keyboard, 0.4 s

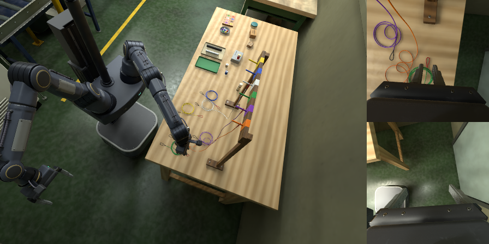R -442 856 91, 31 94 -15, -44 0 -90, 110. L 106 1006 316, 23 97 -8, -35 1 -94, 23. Camera 1080, 8 89 44, 100 -9 0

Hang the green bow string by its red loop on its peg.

L> d1 f53 s1 e1 j1
